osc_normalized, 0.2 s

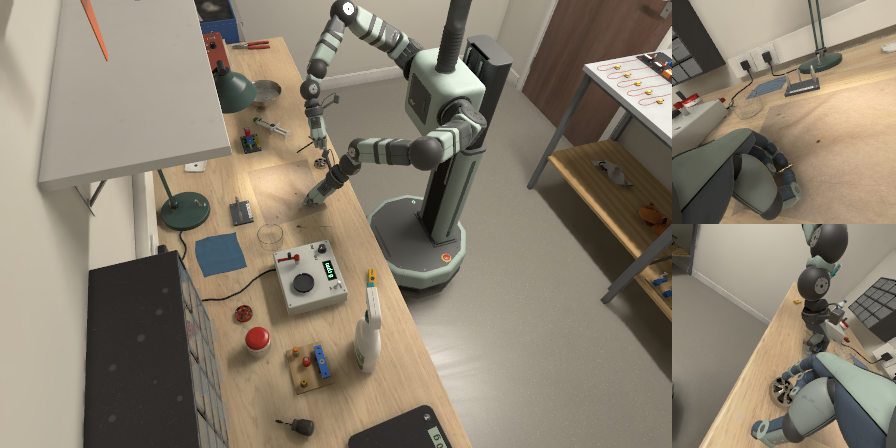R 469 -11 48, -20 7 -98, 27 96 1, 41, tips 13 3 104, 13 76 106, 5 36 62, -8 34 55. L 584 172 -3, 24 -38 -89, -84 -55 1, 1, tips 15 -29 89, 15 -50 90, 5 -37 57, -9 -34 52. Base. Camera 832 1123 1115, -21 -58 -79, -95 32 2

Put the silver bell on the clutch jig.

[0.000, 0.000, 0.000, 0.000, 0.000, 0.000, -0.01, 0.000, 0.000, 0.000, 0.000, 0.000, 0.000, 0.000, 0.000, 0.000, 0.000, 0.000, 0.000, 0.000, 0.000, 0.000, 0.000, 0.000, 0.000, 0.98, 0.000, 0.000, 0.000, 0.000, 0.000, 0.000, 0.000, 0.000, -0.009, 0.000, 0.000, -0.010, 0.000, 0.000, 0.000]
